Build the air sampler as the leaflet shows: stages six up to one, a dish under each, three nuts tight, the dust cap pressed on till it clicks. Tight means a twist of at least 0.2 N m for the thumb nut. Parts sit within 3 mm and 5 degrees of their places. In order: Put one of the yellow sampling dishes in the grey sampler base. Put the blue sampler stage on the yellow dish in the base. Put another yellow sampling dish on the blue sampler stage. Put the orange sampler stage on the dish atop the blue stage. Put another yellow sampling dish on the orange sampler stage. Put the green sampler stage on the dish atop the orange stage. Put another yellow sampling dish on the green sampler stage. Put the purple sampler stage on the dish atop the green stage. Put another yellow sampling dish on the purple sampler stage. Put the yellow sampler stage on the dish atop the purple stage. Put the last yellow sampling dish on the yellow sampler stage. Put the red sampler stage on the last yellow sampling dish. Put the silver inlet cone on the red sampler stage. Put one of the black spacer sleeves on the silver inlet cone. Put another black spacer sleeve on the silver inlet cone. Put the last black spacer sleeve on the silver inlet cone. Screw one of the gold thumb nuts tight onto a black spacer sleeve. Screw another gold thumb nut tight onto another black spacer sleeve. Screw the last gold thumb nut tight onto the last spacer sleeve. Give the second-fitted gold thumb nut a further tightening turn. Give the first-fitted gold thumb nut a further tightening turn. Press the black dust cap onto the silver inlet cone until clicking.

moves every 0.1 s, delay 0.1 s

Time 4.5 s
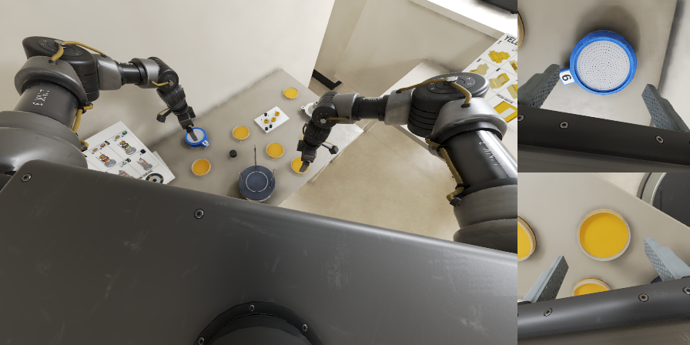C567 R554668340500600500482500402102e598564317 L424668378500600500458500591110e401560335

hold
R498510500
R497521501
R498529500
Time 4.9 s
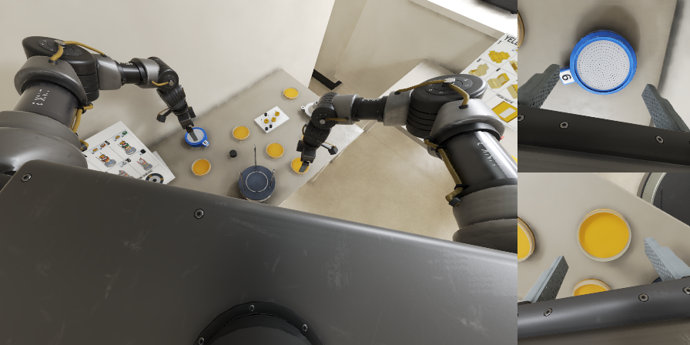C567 R554670340500600500482500402102e598564316 L424668378500600500458500591110e401560335

R499529501
R499526500
R500520500
R501511500
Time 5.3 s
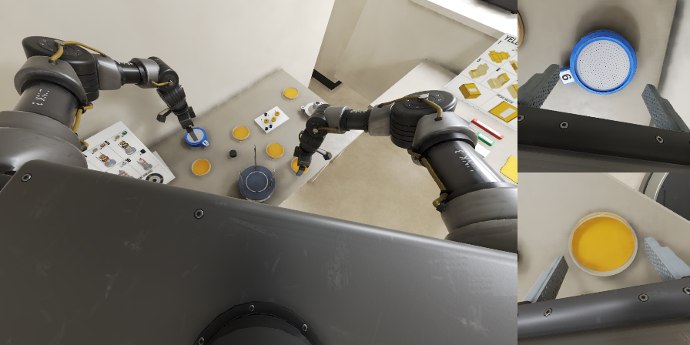C567 R553681340500600500482500402102e594573315 L424668378500600500458500591110e401560335

hold
hold
R500500499500500500481
hold
